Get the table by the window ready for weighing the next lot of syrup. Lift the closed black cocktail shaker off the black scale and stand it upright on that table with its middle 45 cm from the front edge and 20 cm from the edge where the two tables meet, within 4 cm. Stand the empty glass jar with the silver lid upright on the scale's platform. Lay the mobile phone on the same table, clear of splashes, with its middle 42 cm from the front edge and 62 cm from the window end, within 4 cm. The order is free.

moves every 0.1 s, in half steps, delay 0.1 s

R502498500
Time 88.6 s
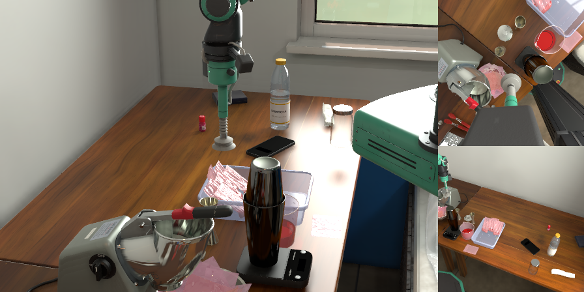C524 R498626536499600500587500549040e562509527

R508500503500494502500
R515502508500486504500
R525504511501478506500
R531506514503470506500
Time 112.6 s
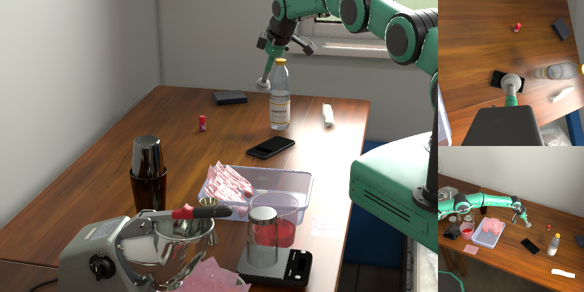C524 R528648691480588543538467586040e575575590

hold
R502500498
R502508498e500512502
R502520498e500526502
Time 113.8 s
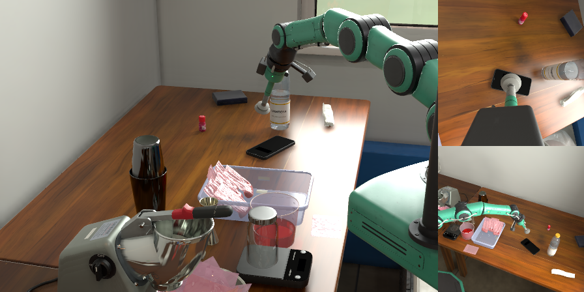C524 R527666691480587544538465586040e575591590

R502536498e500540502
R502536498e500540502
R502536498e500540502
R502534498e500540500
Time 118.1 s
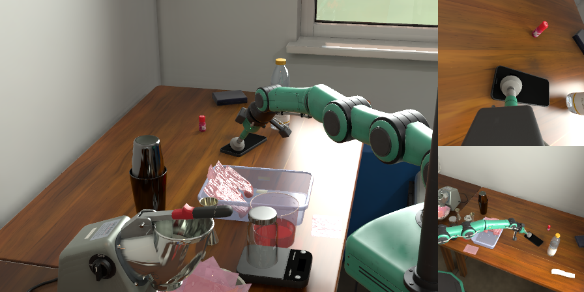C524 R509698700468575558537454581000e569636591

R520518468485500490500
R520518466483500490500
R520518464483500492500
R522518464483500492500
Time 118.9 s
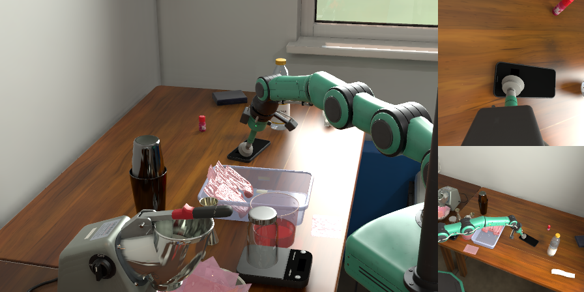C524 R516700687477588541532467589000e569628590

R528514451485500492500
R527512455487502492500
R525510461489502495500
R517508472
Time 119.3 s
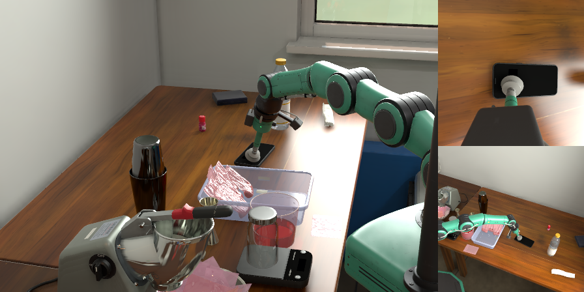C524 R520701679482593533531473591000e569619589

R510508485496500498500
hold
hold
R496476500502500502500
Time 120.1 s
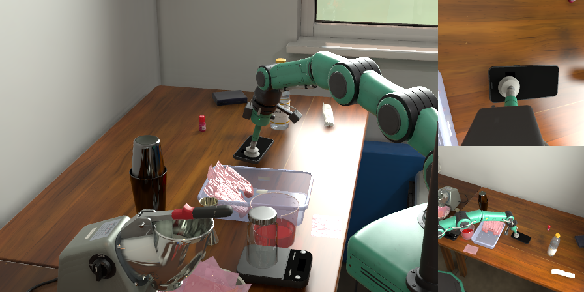C524 R516693674480592532533476591000e569613587

R391492506513510524500
R391498504511510525500
R395502502509508525500
R421520503506506521500
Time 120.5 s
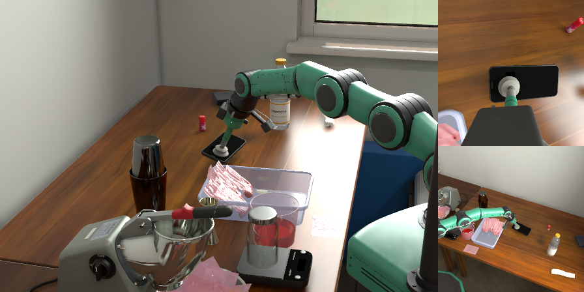C524 R493691673468586540544476587000e562619584

R451536505505504513500
R477538507
R489528509
R495516507504502502500
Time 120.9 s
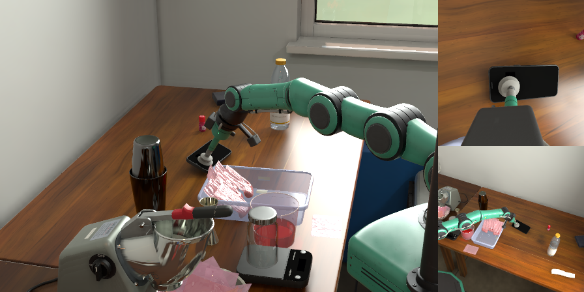C524 R485698673462583541547479586000e558628583

hold
hold
hold
R495508506498500500530
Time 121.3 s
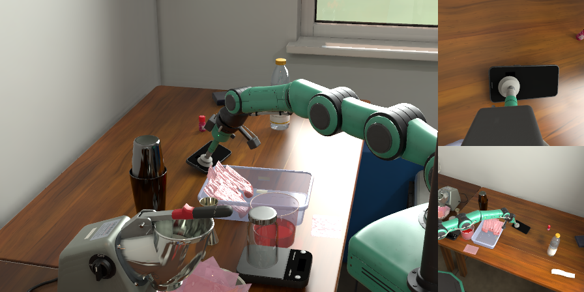C524 R485698673462582543548478585000e558629583

hold
hold
R498506504
R509482495
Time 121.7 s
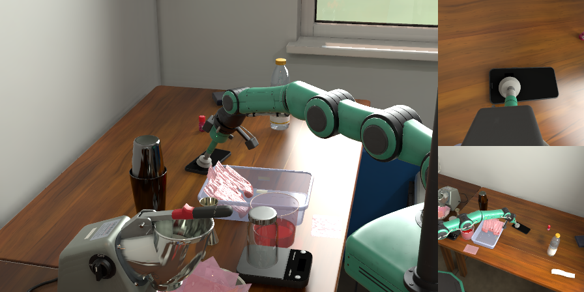C524 R484700674463583542547478585040e558630583

R515454488
R520430482
R523408476
R523410474
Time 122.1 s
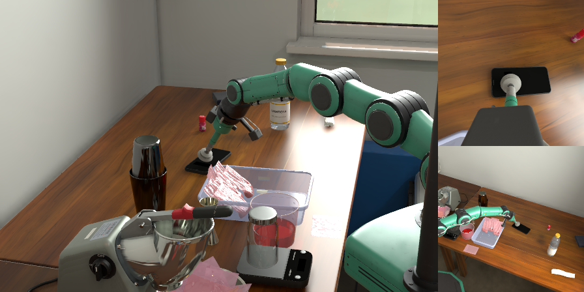C524 R486692672462582542548478585040e560617582

R519426478
R514454485
hold
hold
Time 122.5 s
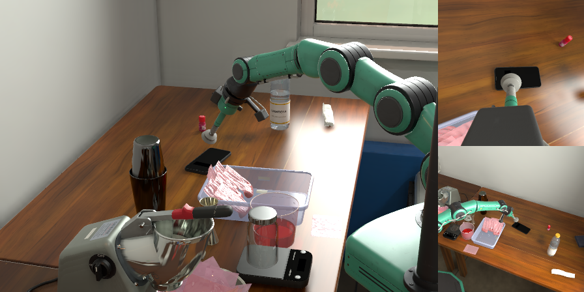C524 R490677667462582542548478585040e563602577

R502498500
hold
hold
hold
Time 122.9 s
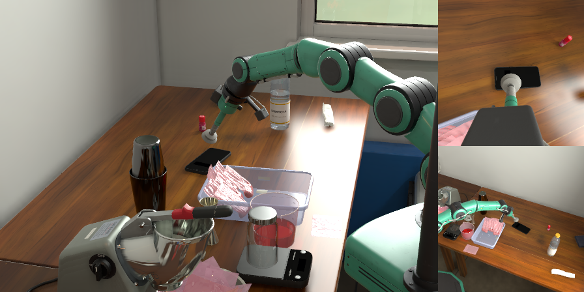C524 R490677668462582542548478585040e563602577

hold
hold
hold
hold
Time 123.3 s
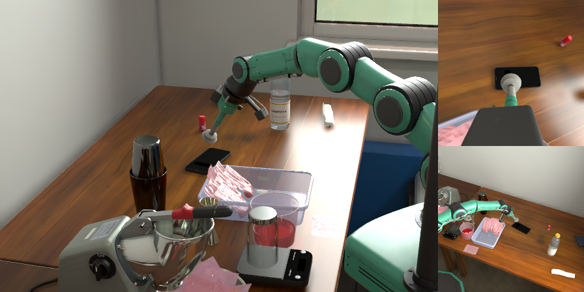C524 R490677668462582542547478585040e563602577

done
